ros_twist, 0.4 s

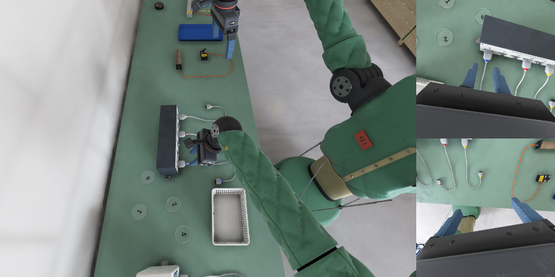R 530 -498 319, 0 0 -100, 0 -100 0, 110. L 744 -215 110, 47 -15 -87, -30 -95 0, 34. Camera 795 48 764, -18 -43 -89, -94 35 1

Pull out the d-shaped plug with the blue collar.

right_twist: {linear: {x: 0.000, y: 0.000, z: 0.000}, angular: {x: 0.00, y: 0.00, z: 0.00}}
right_gripper: {position: 0.110}
left_twist: {linear: {x: 0.029, y: -0.024, z: -0.075}, angular: {x: 0.00, y: -0.01, z: -0.01}}
left_gripper: {position: 0.034}
